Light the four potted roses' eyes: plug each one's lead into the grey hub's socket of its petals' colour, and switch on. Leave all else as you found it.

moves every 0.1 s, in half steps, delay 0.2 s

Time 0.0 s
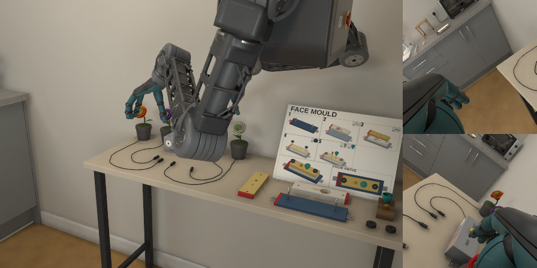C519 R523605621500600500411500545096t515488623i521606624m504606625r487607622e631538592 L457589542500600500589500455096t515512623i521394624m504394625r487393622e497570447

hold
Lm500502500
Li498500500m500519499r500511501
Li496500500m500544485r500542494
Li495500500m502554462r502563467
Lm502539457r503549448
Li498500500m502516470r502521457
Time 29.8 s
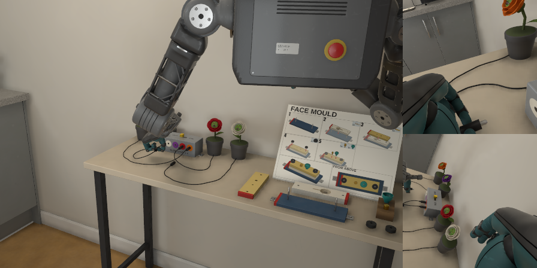C519 R570568586500600499451500587096t515488623i521606624m504606625r487607622e645575532 L453652632518594529592495462000t518465606i519444607m507456567r490459559e462580520

L526496513486510471500t500498499m500500497
L528506511487508475500m500499498r500499499
L530514511489506479500i501503498
L530522511492504488500m500499500r500499501
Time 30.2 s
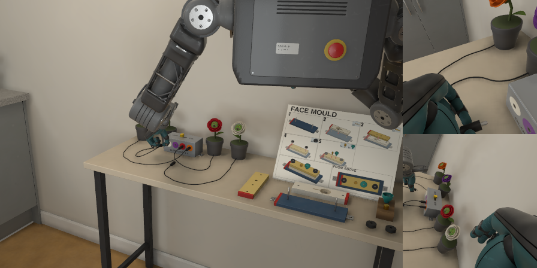C519 R570568586500600500451500587096t515488623i521606624m504606625r487607622e645575532 L459650633536591519587474458001t518466606i518443608m507456564r490458556e460578524

L527526508497502495500m500500501
L519520503
L507510501
hold
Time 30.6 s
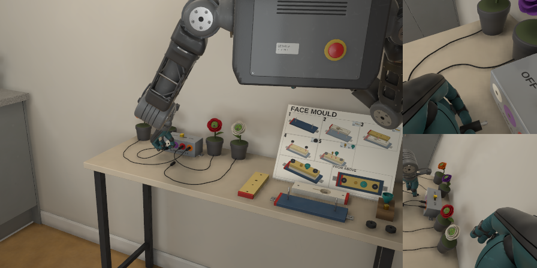C519 R570568586500600500451500587096t515488623i521606624m504606625r487607622e645575532 L465655635544589514584465458001t518466606i519443608m507455564r490457557e463578529

hold
L508500512499496501500
L514500526499490501500
L517500532500490500500
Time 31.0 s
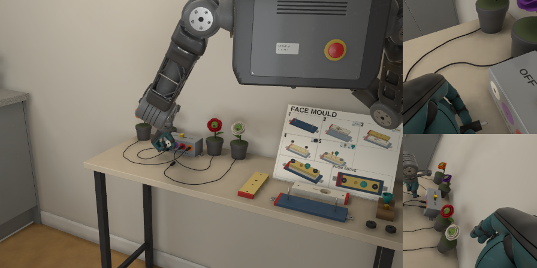C519 R570568586500600499451500587096t515488623i521606624m504606625r487607622e645575532 L465655635543589514584466458001t518466606i519443608m507456564r490457557e464578530

L513500525500494500500
L511500518
L509500516
hold
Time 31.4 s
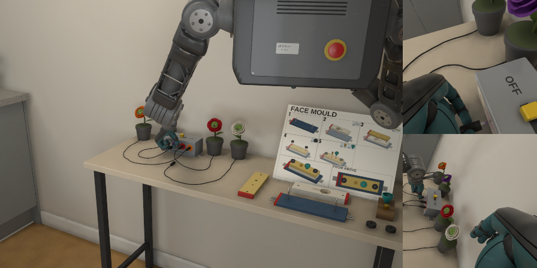C519 R570568586500600499451500587096t515488623i521606624m504606625r487607622e645575532 L468656641542589516586466463001t518466606i519443608m507456564r490457557e469578536

L503498505t501497499i500504498
L502498504500500500500t502495498i501506497
Lt503490495i502511494
Lt503484491i503516490
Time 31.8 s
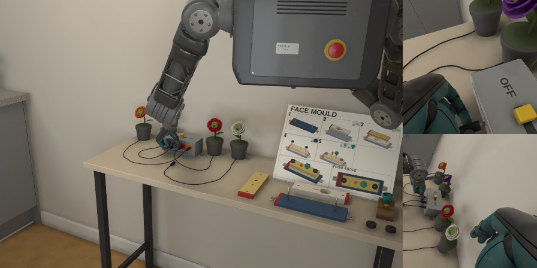C519 R570568586500600499451500587096t515488623i521606624m504606625r487607622e645575532 L469656643542589516586466463001t517466606i519443607m507456564r490457557e470578538

Lt504480488i504518487m500500499
L504498504t504478486i504519486r500500499
L508496509
L511492518t504477486i505521485
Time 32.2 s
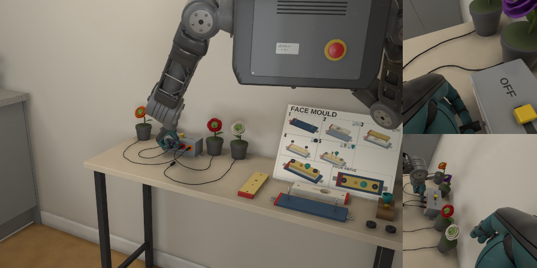C519 R570568586500600499451501587096t515488623i521606624m504606625r487607622e645575532 L469656643542589516586466463000t517465606i519444607m507456564r490457557e470578538

L515490522m500499499
L517488526
L519488527
L523486528
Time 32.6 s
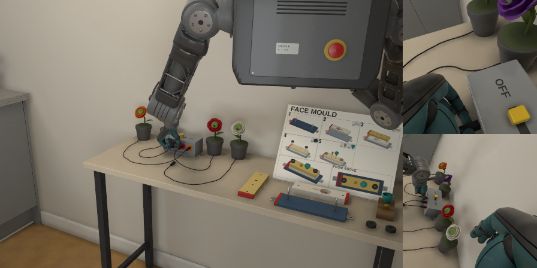C519 R570568586500600499451501587096t515488623i521606624m504606625r487607622e645575532 L470655644542590515587466464000t516464606i519444608m507455563r490457556e472577540

L527486527
L528488522
L519492514
L507498507
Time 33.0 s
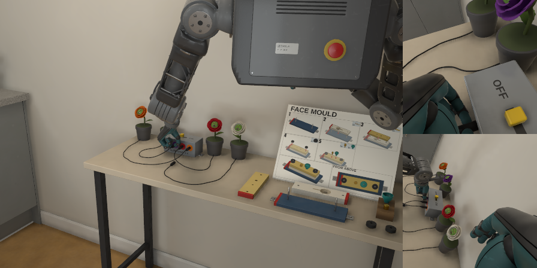C519 R569568585500600499451501587096t515488623i521606624m504606625r487607622e645575532 L470655644541590515587466464000t515463605i518443608m507455563r490457556e472577541

L500500500
L494502495
L496502496500500500500
Lt503480486i505521485e491498498
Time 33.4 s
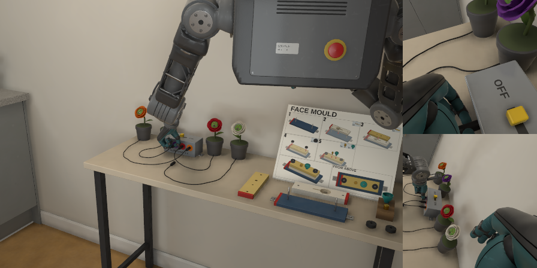C519 R570568586500600499451500587096t515488623i521606624m504606625r487607622e645575532 L470655644543589516586466463000t517464606i519444608m507455563r490457556e471578539

Lt503479485
L497500497t503478484i505522484
Lt502482489i504517489
Lt500494497i501507497
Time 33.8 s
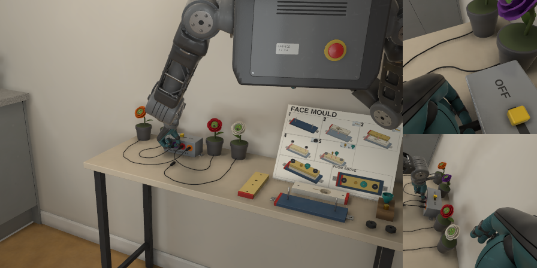C519 R570568586500600499451500587096t515488623i521606624m504606625r487607622e645576532 L470655644542589516586466463000t517464606i519444608m507455563r490457556e470577539

Lt500501500i500499500
Lt500503500i500497500
L498502496t500504500i499495499
Lt500508501i499491499m500501505r500502504
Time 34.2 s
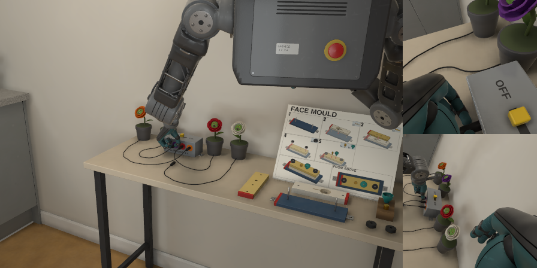C519 R570568586500600500451500587096t515488623i521606624m504606625r487607622e645576532 L470655644542589516586466463003t517466607i518442608m507455563r490457556e470577539

Lt500507501i499494500m500502507r500501505
Lt500502499m500502507r500501505
L499496499t500498499m499500506r500501505
L490482496m499500504r500501505
